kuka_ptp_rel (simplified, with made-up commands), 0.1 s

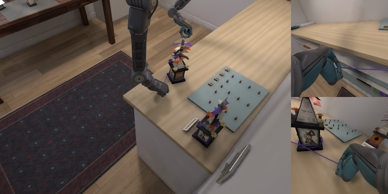R joints 24 49 -121 51 -119 -42 -151, 197 -400 807, -12 27 -96, 89 45 1, 0, tips 19 39 106, 20 49 107, 7 45 63, -11 43 56. L joints -11 7 -118 38 -36 -82 -158, -48 147 786, 33 -25 -91, -63 -78 -2, 0, tips 17 -39 106, 20 -48 107, 7 -45 63, -10 -43 56. Torso joints 686. Base. Camera 608 -936 1612, -44 44 -79, 70 72 1

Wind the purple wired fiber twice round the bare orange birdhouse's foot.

R: PTP_REL {A1 0.08, A2 0.09, A3 -0.05, A4 0.04, A5 -0.08, A6 -0.03, A7 0.10}
L: PTP_REL {A1 -0.08, A2 0.03, A3 -0.03, A4 -0.10, A5 -0.04, A6 0.02, A7 0.12}
L: SET_thumb({thumb_x -0.1, thumb_y -1.0, thumb_z 0.4})
